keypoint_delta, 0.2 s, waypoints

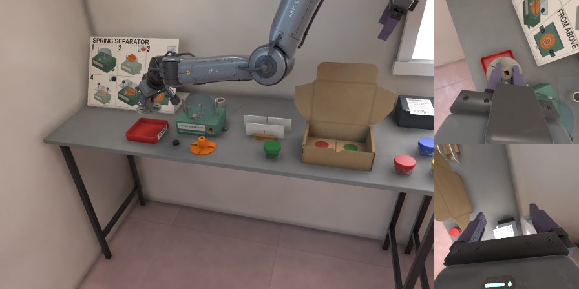R 512 362 1120, -22 94 26, 34 -17 92, 94. L -289 548 1088, -46 74 48, 72 0 70, 24. Base. Camera 697, -4 57 82, 100 7 0

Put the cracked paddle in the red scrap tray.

R500500500501500500501500500 L490507498495501493508501507 B500500500
